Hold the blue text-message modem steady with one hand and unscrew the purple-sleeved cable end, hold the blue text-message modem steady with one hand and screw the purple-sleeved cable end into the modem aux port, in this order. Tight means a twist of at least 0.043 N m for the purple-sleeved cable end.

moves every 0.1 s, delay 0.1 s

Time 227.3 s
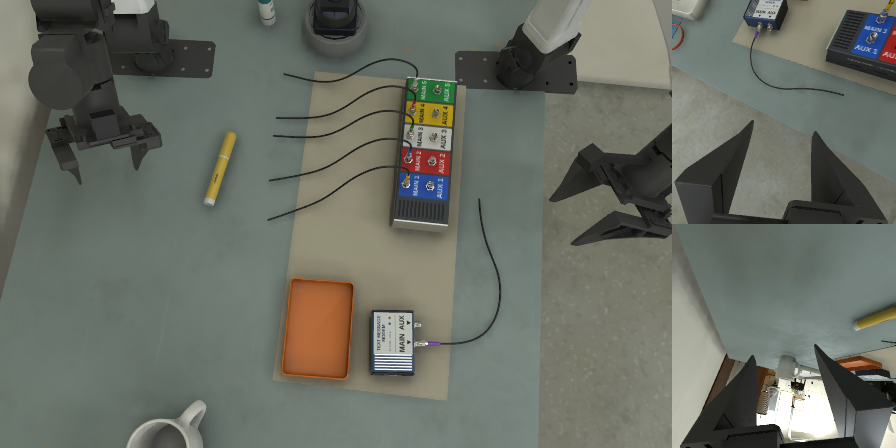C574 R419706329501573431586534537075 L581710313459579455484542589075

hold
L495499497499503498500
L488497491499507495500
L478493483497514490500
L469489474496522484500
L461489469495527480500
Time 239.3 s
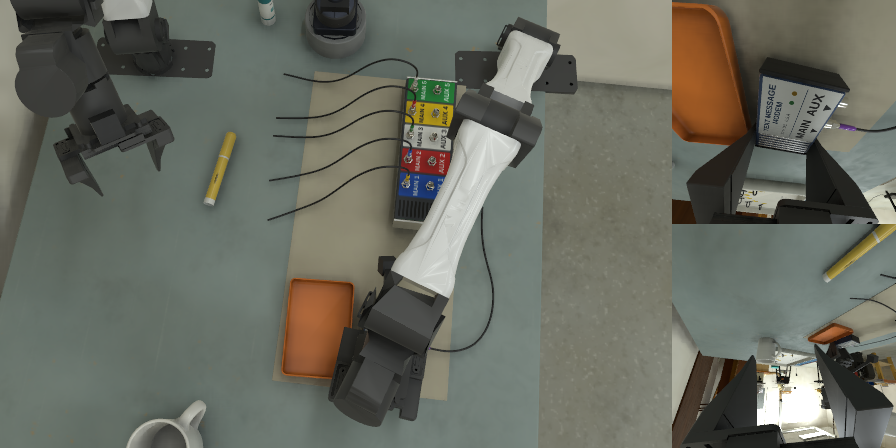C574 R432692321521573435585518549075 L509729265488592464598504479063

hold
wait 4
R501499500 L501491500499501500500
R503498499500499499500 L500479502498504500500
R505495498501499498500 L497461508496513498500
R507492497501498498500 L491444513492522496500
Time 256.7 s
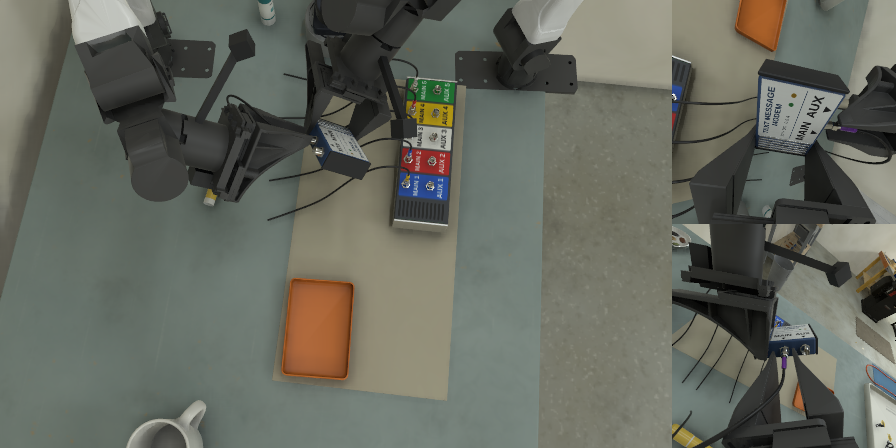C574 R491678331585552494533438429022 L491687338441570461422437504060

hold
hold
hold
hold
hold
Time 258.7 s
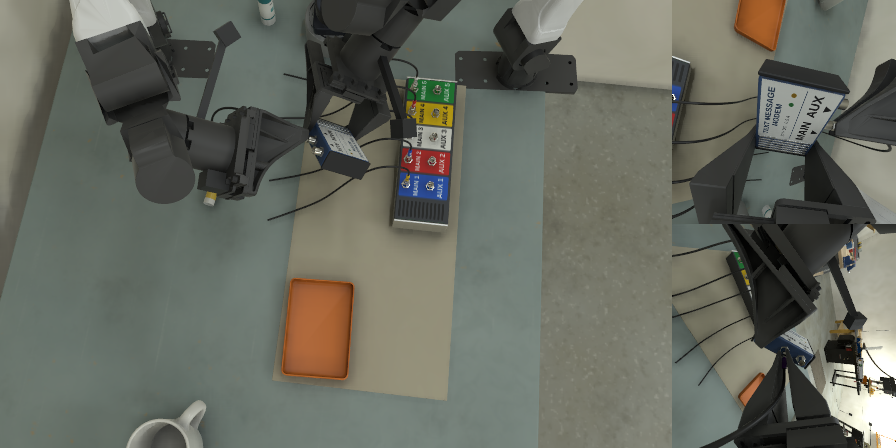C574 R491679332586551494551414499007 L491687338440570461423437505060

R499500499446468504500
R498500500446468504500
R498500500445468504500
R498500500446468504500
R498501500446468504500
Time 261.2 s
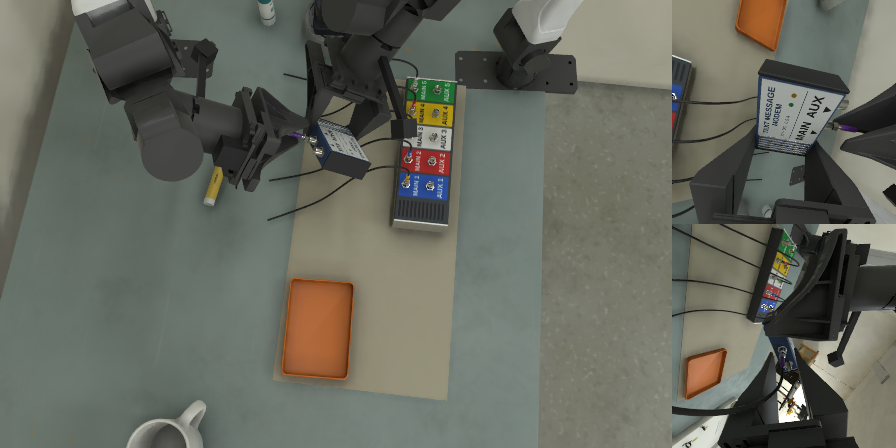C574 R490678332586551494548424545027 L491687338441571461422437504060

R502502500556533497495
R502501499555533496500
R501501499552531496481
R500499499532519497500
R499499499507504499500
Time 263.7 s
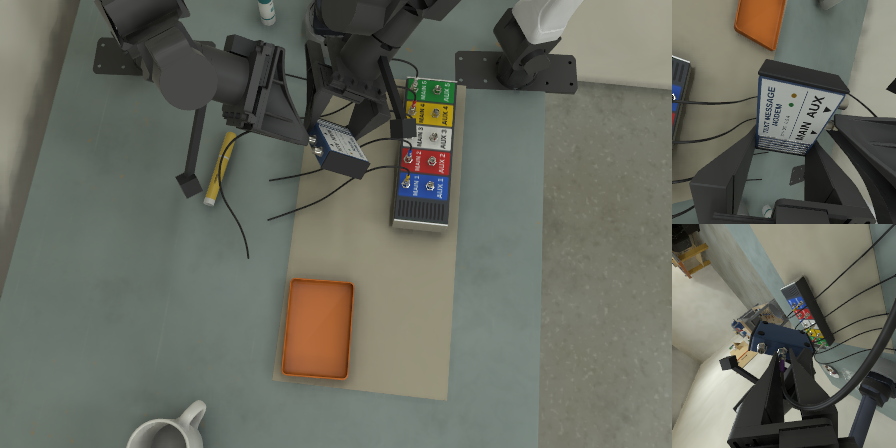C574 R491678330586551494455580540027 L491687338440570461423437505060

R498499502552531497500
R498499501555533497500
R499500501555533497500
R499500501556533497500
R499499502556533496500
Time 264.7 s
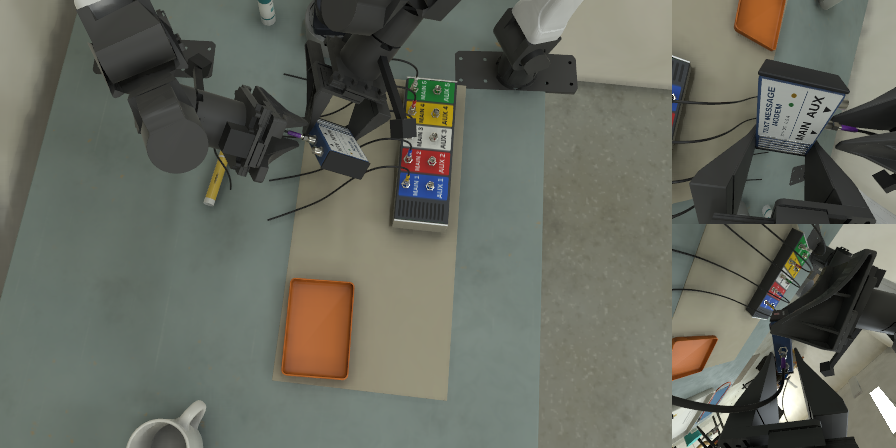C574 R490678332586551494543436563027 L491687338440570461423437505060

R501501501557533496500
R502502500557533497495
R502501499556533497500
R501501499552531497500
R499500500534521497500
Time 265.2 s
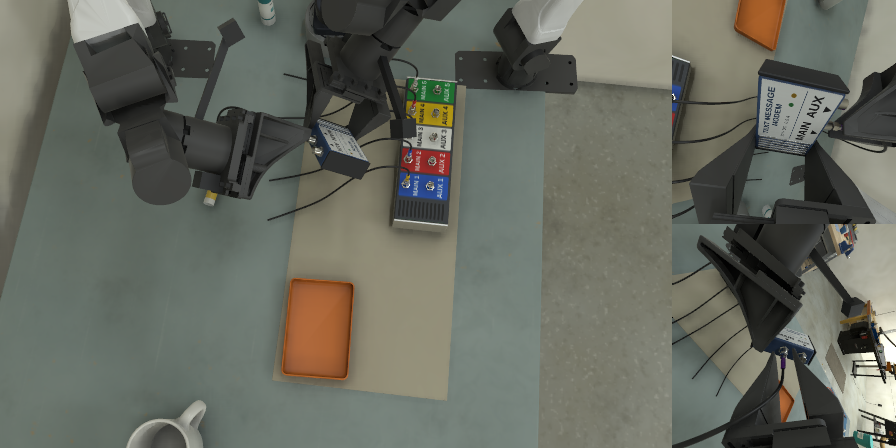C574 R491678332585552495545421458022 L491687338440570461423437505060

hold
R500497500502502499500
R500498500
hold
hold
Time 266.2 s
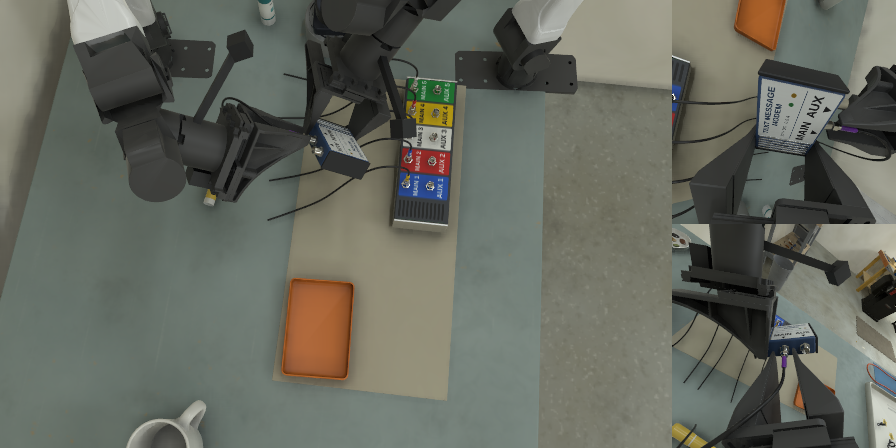C574 R491679331585552494533438429022 L491687338440570461423437505060

hold
hold
hold
hold
hold
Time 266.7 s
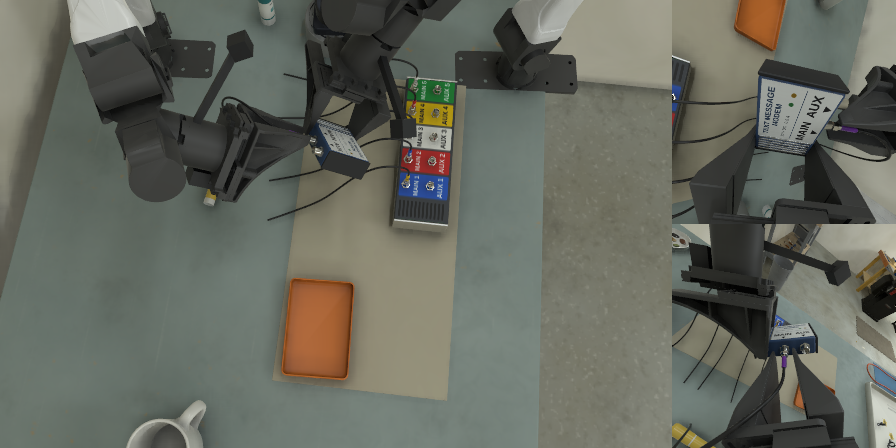C574 R491679331585552494533438429022 L491687338440570461423437505060

R500498500497499500484
R500498500492495500500
R499498499475486501500
R500498500458475502500
R499499500449469503500
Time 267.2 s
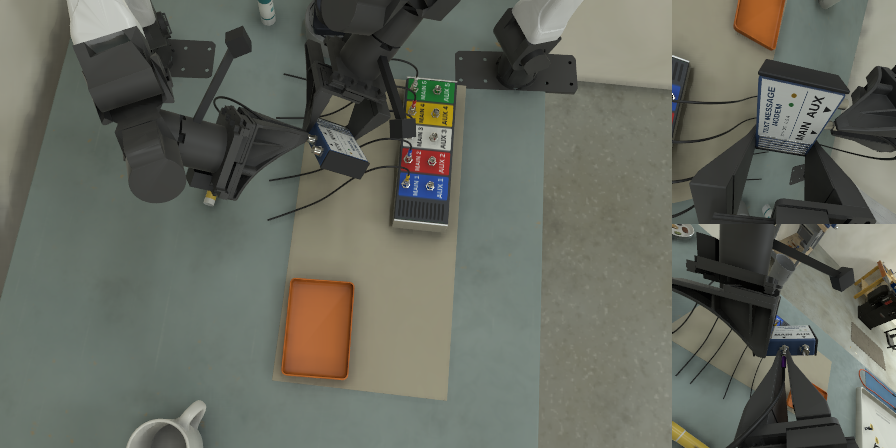C574 R491679332586551494542425449007 L491687338440570462423437505060

R499499500447468503497
R499500500446467503500
R499500500446468503500
R499500500447468503500
R499501500447468504500
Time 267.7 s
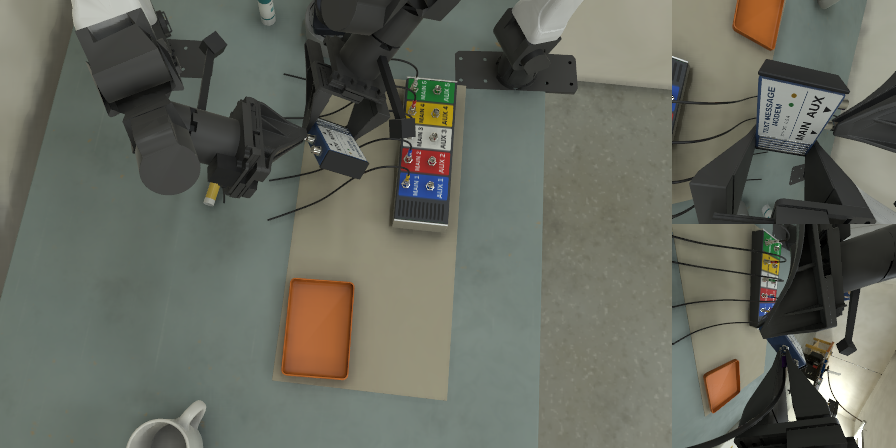C574 R491679331586551494548423543007 L491687338440570462423437505060

R499501500446467504500
R498501500445468504500
R498501499445468504500
R498501499446468504500
R498502499447468504500
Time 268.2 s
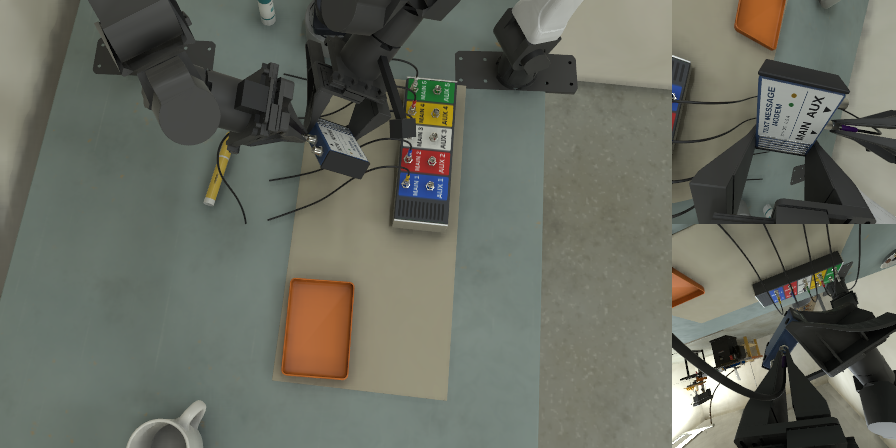C574 R491678331586551494507499600007 L491687338441571462422437505060

R498502499447468504500
R498502499446469504500
R498503499449471504508
R498503499464480503500
R499503499486492502512
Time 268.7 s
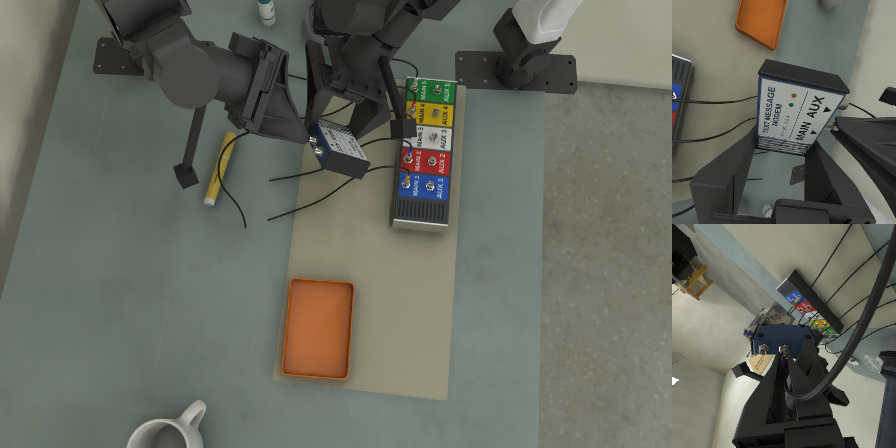C574 R491678331586551495456578544015 L491687338441571462422437504060

R498501499515509500500
R497501500539524498500
R498500500552532497500
R498499501555533497500
R498499501555533497500
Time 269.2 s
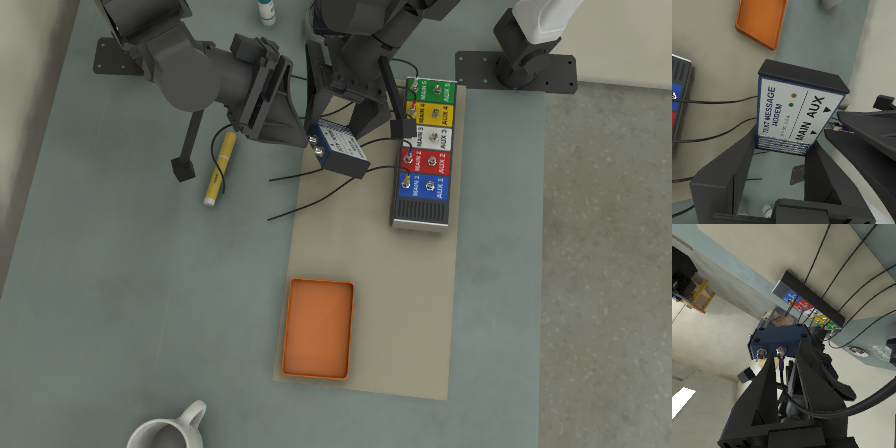C574 R490679331586551495472556578027 L491687338441571462422437504060

R498499501556534497500
R499500501556534497500
R500499501555533496500
R501499501555533496500
R501498501556533496500
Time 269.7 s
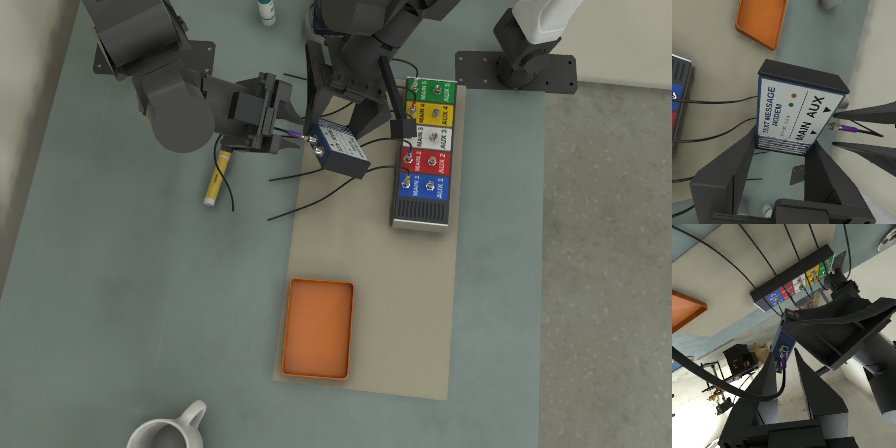C574 R490679331586551494527467590027 L491687338441571462422437504060

R501498501557533496500
R502498501556533496500
R502500500556533497500
R502502500556533497495
R501502499556533496500
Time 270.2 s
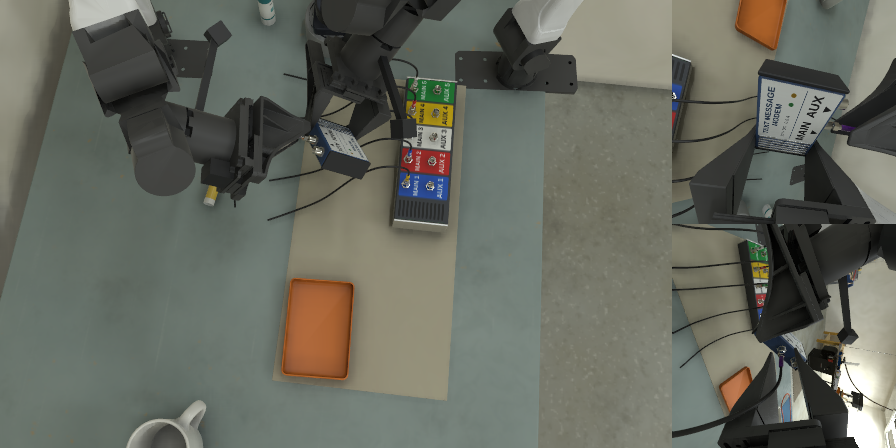C574 R490678332586551494551414501027 L491687338441571462422437504060

R500501499552531496485
R499499499531519498500
R500498500506504499497
R500499500478488501500
R499499500459476502500
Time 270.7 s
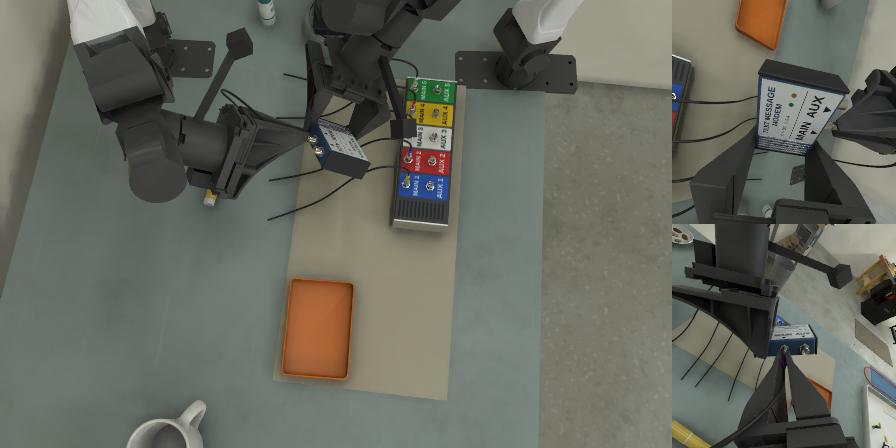C574 R491678332585552495535435432007 L491687338441571462422437504060

R499499499448469503500
R499500499446467503500
R499500499446468503500
R499500500445467503500
R499500499446467503500
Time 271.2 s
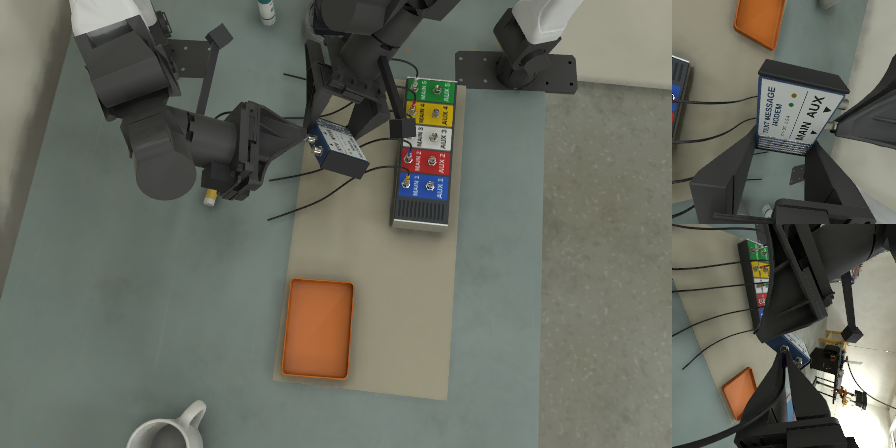C574 R491679332586551494551417521007 L491687338440570462423437505060

R499500499446468504500
R499500499446468504500
R498501499446468504500
R498501499446468504500
R498501499446468504500
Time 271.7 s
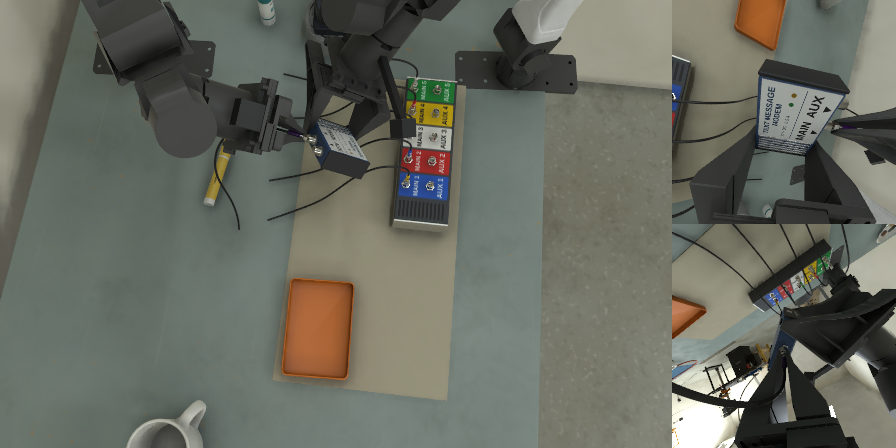C574 R491678331586551495518480596007 L491687338440571462422437505060

R499502499446468504500
R499502499447468504500
R499502499446468504500
R499503499450471504508
R499503499465480503500
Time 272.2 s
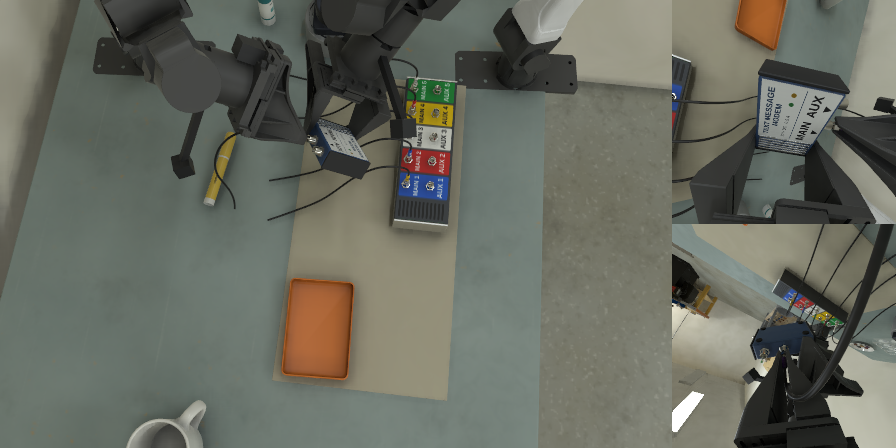C574 R491678331586551495465566567007 L491687338441571462422437504060

R499503499486492502516
R499501500515509499500
R497500499539524498500
R498499500552531497500
R498498501555533497500
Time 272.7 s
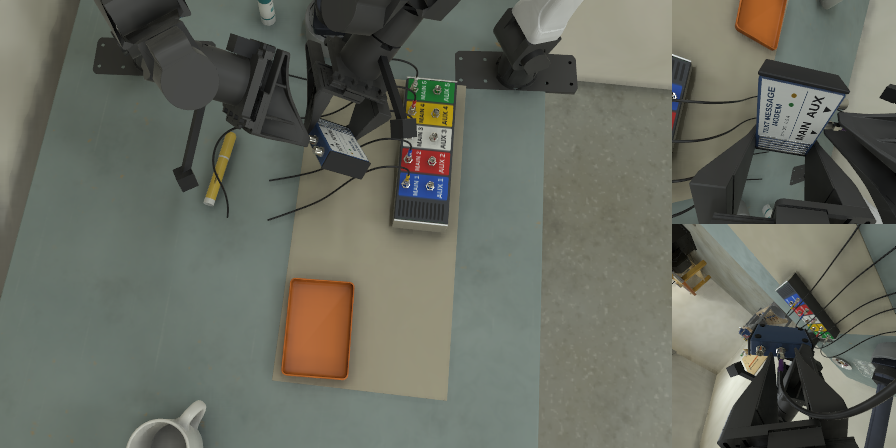C574 R490679331586551495463569562028 L491687338441571462422437504060

R498500502555533497500
R499499502556534497500
R499499502556534496500
R500499501556533496500
R500499501556533496500
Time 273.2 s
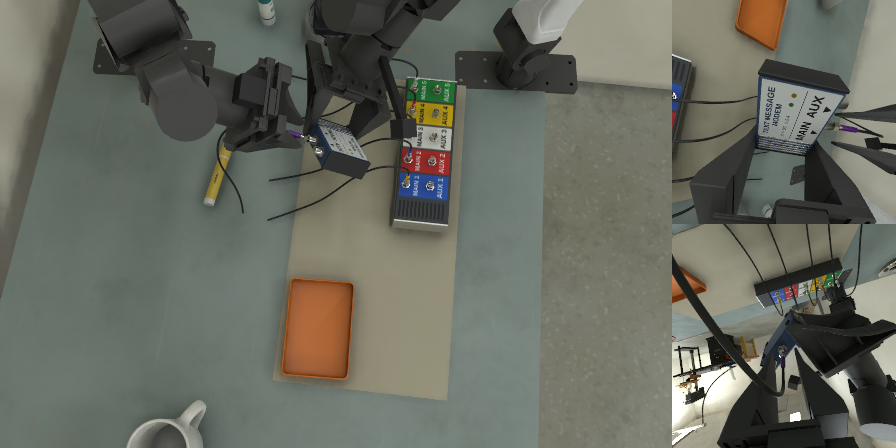C574 R490678331586551494516485598028 L491687338441571462422437504060

R501499501556533497500
R501499501555533497500
R502499500556533496500
R502501500556533496500
R502502500557533496495
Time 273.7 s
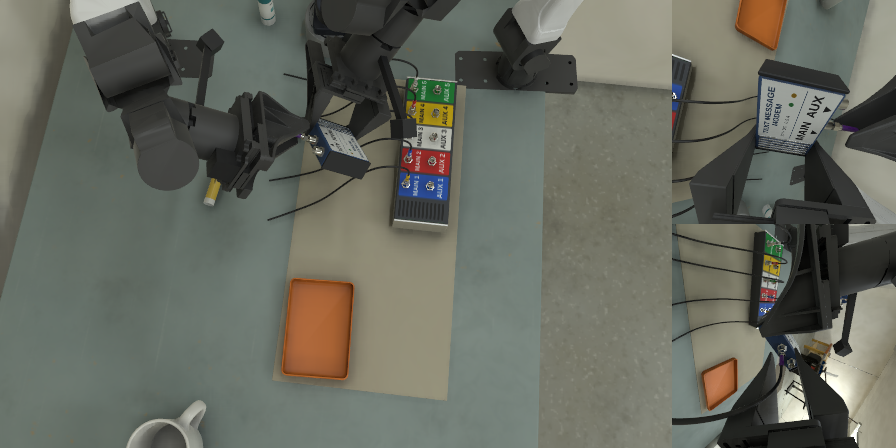C574 R490678332586551494551417525028 L491687338441571462422437504060

R501502500557533497500
R500500500553531497500
R500498500533521498500
R500498500513509498500
R499498499502502499500
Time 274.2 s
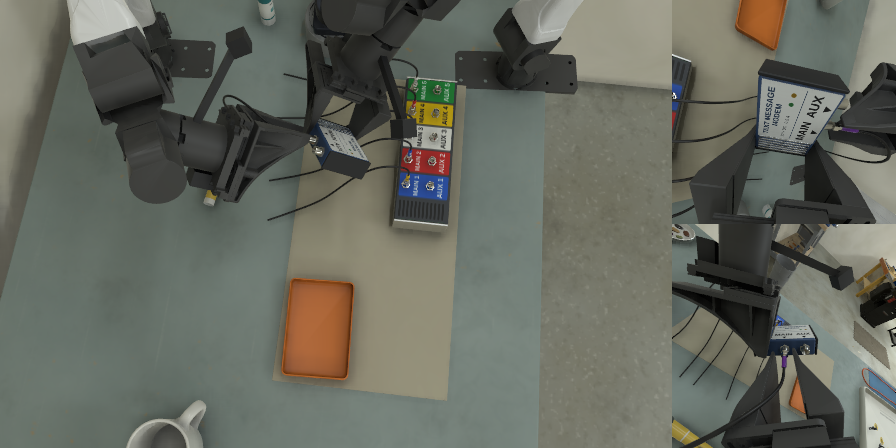C574 R491678332585552495534437431023 L491687338441571462422437504060

hold
R500499501
hold
hold
hold
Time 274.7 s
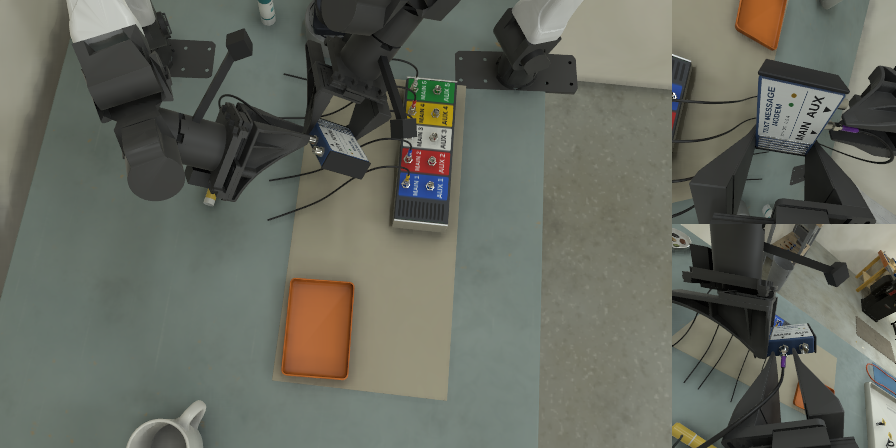C574 R491678332585552494533438429023 L491687338441571462422437504060

hold
hold
hold
hold
R500499501498499500484
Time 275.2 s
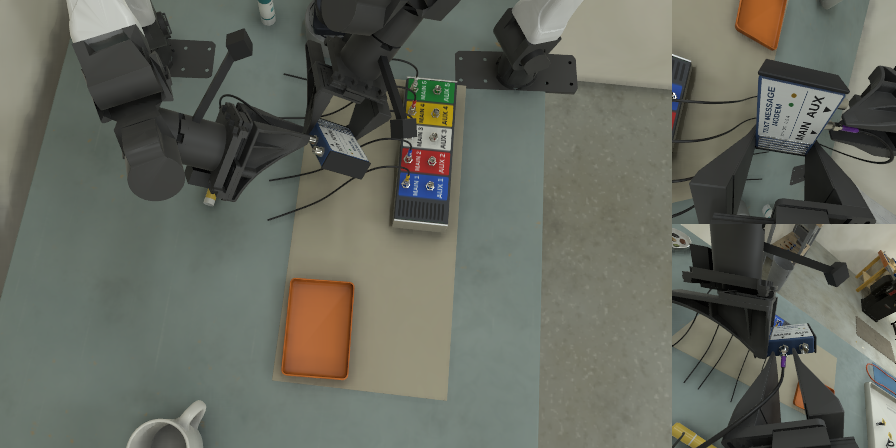C574 R491678332585552494533438429023 L491687338441571462422437504060

R500499501492496500500
R499499500476486501500
R499499500458475502500
R499499499448469503500
R499499500446468503497
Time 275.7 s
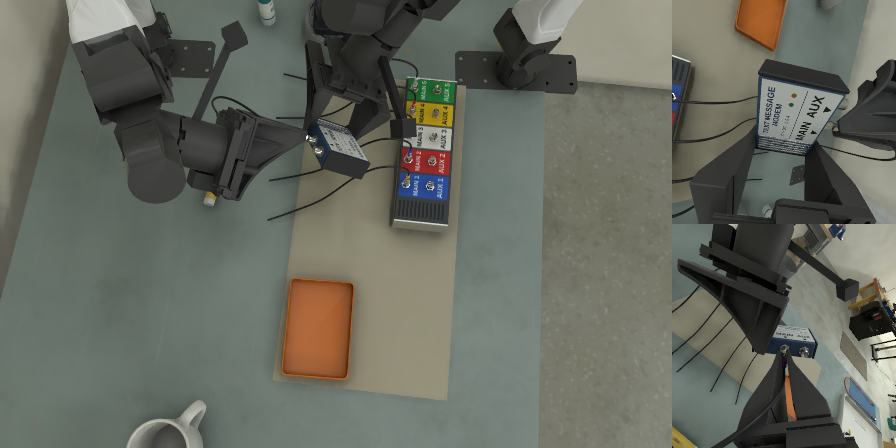C574 R491678332586551494544421457008 L491687338440570461423437504060

R499499500447468503500
R499499499446467503500
R500500499446467504500
R500500499446467504500
R499500499446468504500
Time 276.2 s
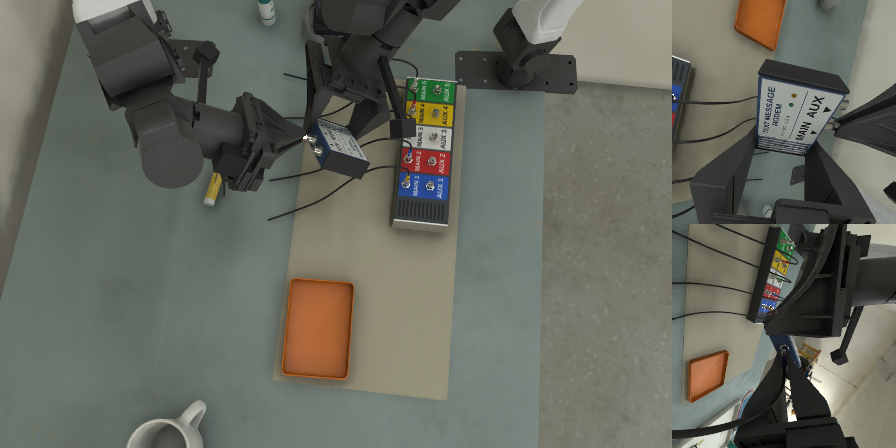C574 R491679331586551495544433560008 L491687338441571461422437505060

R498500499446468503500
R498500499446468503500
R498501500445467504500
R499501500446468504500
R499502500447468504500
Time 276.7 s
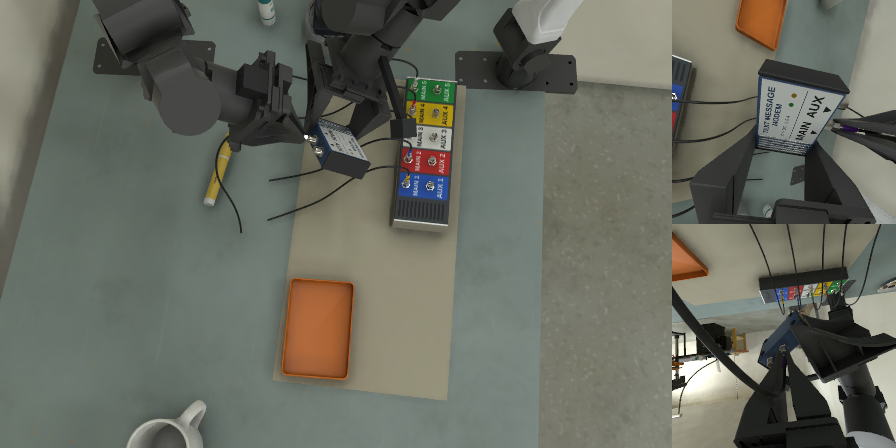C574 R491678331586551494496518598008 L491687338441571461422437505060

R499502500447468504500
R499503499450470504508
R499503500466479503500
R499503501486491502515
R498501501515509499500
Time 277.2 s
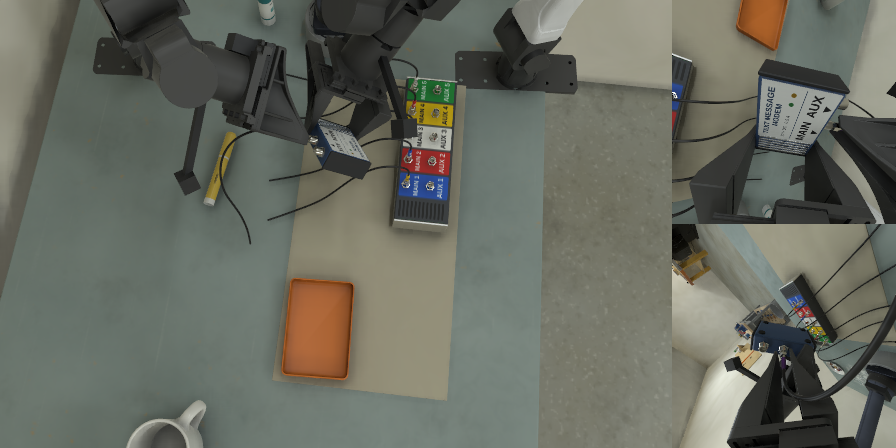C574 R491678330586551495455580540016 L491687338441571461422437504060

R497501501539524497500
R498499501552532497500
R498499501555533497500
R499499501556533496500
R499500501556533496500
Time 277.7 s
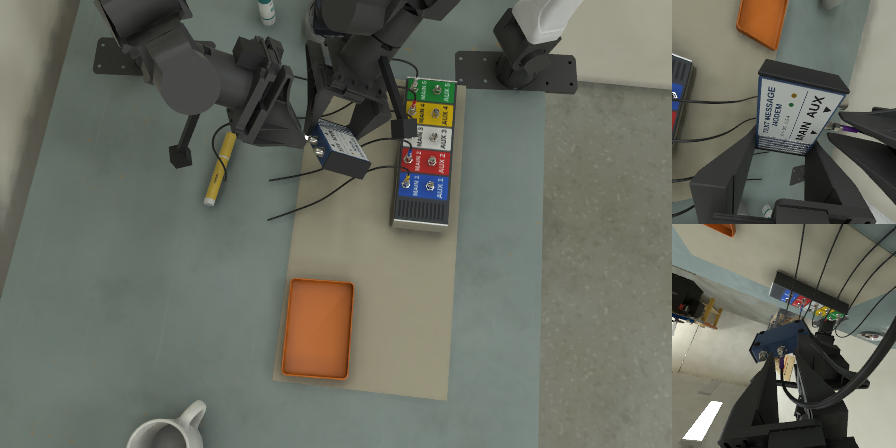C574 R490678331586551494487532594027 L491687338441571461422437504060

R500500502556533497500
R500499501556533497500
R500499501556533497500
R500499501556533496500
R501499501555533496500
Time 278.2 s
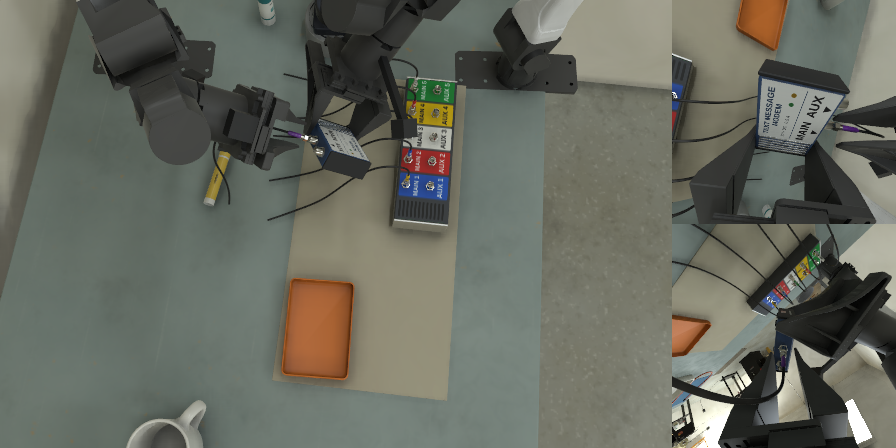C574 R490678331586551494536449578027 L491687338441571461422437504060

R502500500556534497500
R502501500556533497500
R502502499557533496495
R501502499556533496500
R501501499552531497485
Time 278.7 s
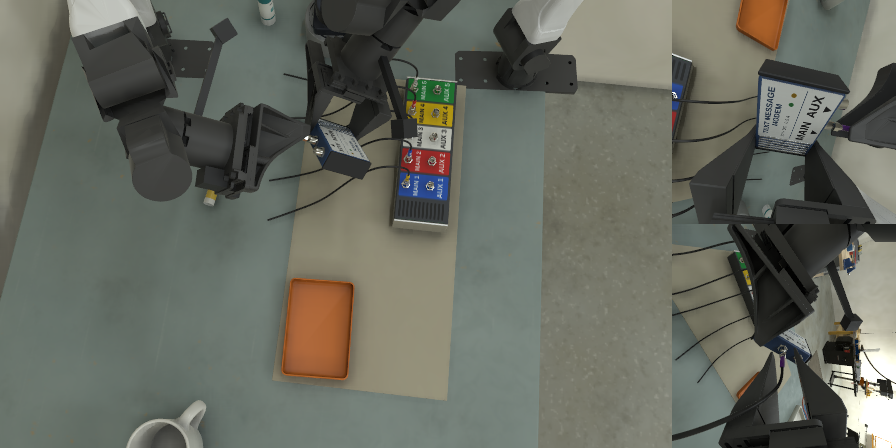C574 R490678332586551494549415480022 L491687338441571461422437504060

R500498500532520498500
R500498500507505499497
R500499501479487500500
R499499501458475501500
R499499500448469502500
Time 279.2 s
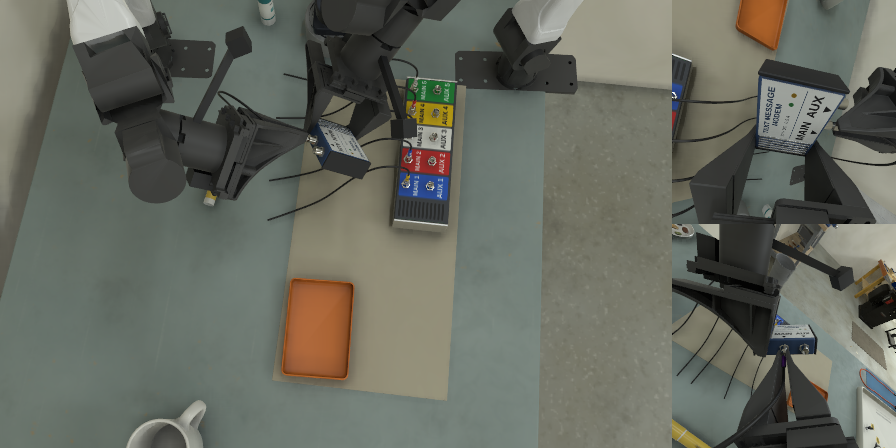C574 R491679332585552495539429441007 L491687338441571462422437504060

R499499500446468503500
R499499500446468504500
R499500500446467504500
R499501500446467504500
R499501500446467504500
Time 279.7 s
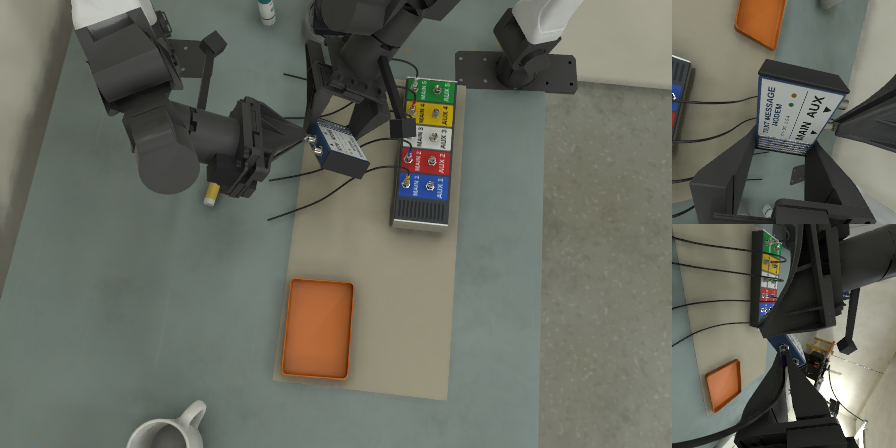C574 R491679331586551494549423542007 L491687338441571462422437505060

R499501500446468504500
R498502500446468504500
R498502500446468504500
R498503500446468504500
R498503499447468504500
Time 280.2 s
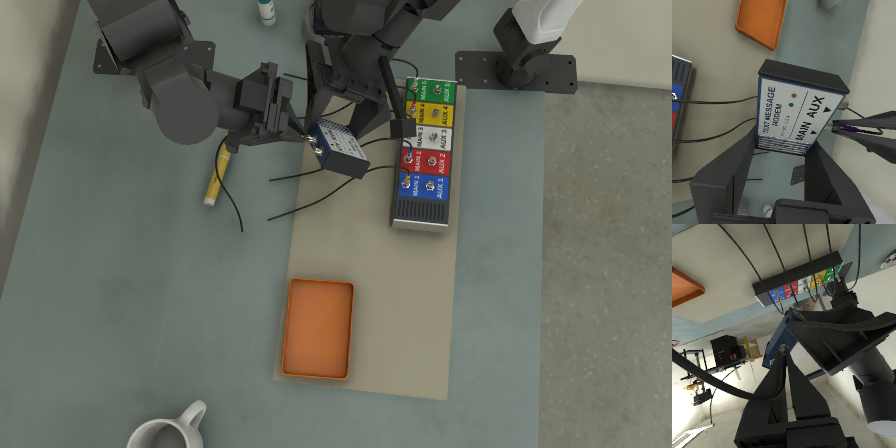C574 R491678331586550494507500600007 L491687338441571462422437505060

R498503499446468505500
R498503499446468505500
R498504499449471504508
R499504499465480503500
R499504499487492502512
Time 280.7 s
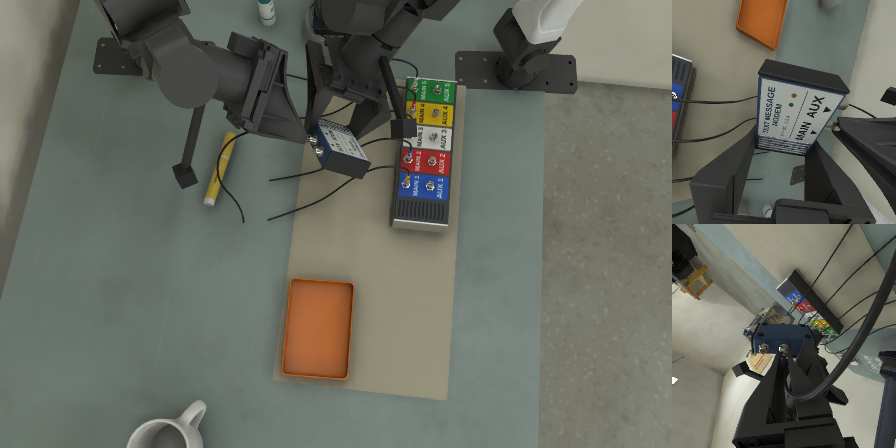C574 R491678331586550495459576551015 L491687338441571462422437504060

R498501499515509500500
R497502500539524498500
R498500500552532497500
R498499502555533497500
R498499502556533497500
